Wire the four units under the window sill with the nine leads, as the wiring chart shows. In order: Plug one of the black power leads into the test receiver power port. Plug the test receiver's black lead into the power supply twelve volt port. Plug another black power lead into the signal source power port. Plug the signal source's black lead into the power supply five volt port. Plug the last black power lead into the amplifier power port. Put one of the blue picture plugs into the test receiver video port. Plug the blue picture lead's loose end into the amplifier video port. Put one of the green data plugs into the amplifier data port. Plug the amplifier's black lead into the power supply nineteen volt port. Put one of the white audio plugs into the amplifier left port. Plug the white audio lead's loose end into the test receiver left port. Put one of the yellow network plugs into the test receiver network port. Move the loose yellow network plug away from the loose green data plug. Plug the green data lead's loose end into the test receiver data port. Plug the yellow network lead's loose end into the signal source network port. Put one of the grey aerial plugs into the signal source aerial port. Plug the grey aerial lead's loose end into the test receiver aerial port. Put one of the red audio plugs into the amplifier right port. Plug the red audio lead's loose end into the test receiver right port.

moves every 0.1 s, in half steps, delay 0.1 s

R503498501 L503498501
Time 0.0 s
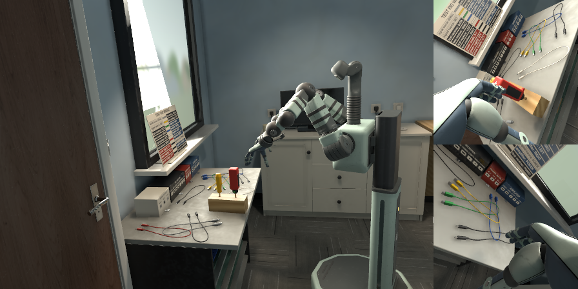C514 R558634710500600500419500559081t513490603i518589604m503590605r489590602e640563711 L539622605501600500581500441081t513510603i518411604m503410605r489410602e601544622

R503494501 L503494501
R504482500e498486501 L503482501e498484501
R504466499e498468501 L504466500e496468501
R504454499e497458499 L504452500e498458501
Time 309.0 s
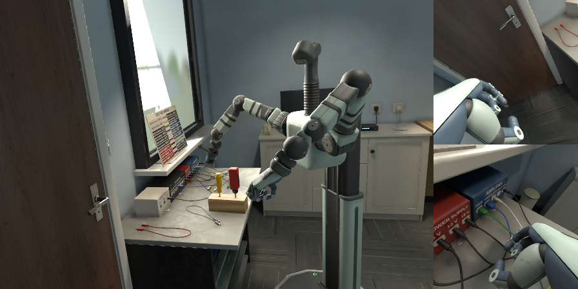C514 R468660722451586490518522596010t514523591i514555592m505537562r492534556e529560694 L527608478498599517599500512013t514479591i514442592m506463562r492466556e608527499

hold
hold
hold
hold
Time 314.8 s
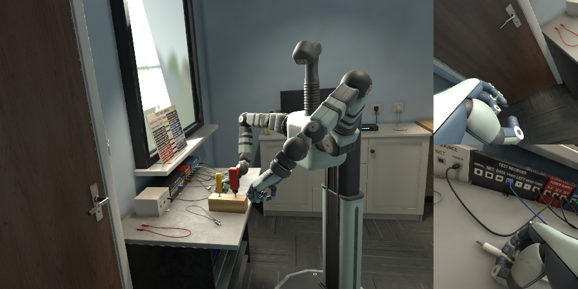C514 R488686668469586460421499561000t515528590i516546592m506537556r492534551e536587706 L527609476498599517599500512013t514479591i514442592m506463562r492466556e608527499

Rm500500498r500500498
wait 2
R503496501i501494497m500501499r500501498
R503488503
R503474503
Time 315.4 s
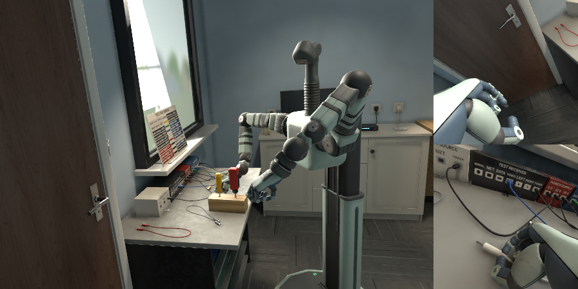C514 R488686668469587461421500561001t515528590i516546592m506538553r492534548e537587707 L527609476498599517599500512013t514479591i514442592m506463562r492466556e608527499

R506464504t500504498i501496498r500501500
R507462506500502500500t500503499m500499501
R507468497497502499500m500499502r500501501e576526539
R506466500498502501500r500500502e603554543
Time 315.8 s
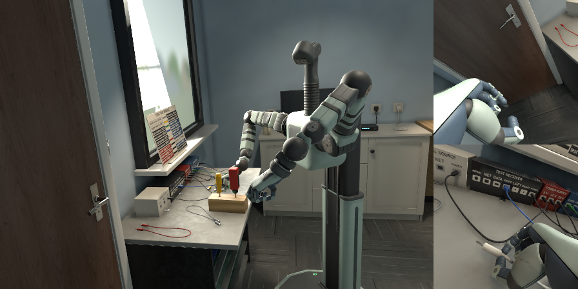C514 R489679668469587461421500562001t515528590i516545592m506538553r492535548e551588715 L527609476498599517599500512013t514479591i514442592m506463562r492466556e608527499

R506450515501506502500i500497498m500500502e622558535
R508436525502510499500e605544520
R509428527500512500500e577526508
R508430525500512500500t501504498
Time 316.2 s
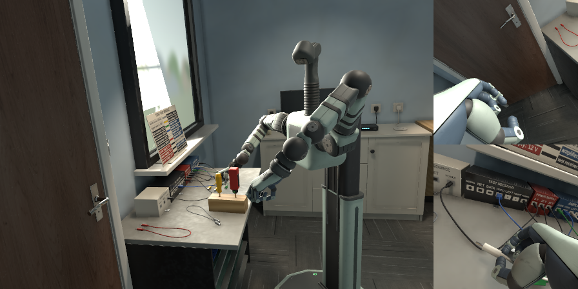C514 R490667672467586462425500566000t515528591i516545592m506537555r492535549e574598720 L527609477498599517599500512013t514479591i514442592m506463562r492466556e608527499

R506442521500512500500
R504456516500508500500t501505498i501496499
R504476509500504500500i501496498m500500499r500500499
Rt500503499i500497499
